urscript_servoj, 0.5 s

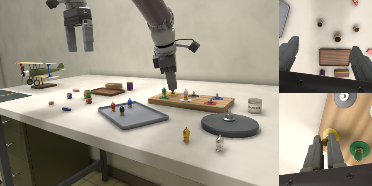R joints -18 80 4 32 -1 39 -106, 697 16 53, 39 12 -91, -74 -55 -39, 13. L joints 6 20 30 81 0 49 -6, 485 235 188, 0 0 -100, 0 100 0, 94. Torso joints 694. Camera 103 -427 188, 68 70 -21, 71 -71 -4
servoj([-0.3141, 1.3902, 0.0765, 0.5653, -0.0178, 0.6854, -1.8567]) # right
rq_move(219) # right
servoj([0.1060, 0.3430, 0.5240, 1.4122, -0.0001, 0.8623, -0.1060]) # left
rq_move(0) # left
set_torso([0.694])

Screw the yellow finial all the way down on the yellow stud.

servoj([-0.3122, 1.3897, 0.0820, 0.5669, -0.0037, 0.6737, -0.6694]) # right
rq_move(254) # right
servoj([0.1063, 0.3462, 0.5228, 1.4090, -0.0001, 0.8641, -0.1062]) # left
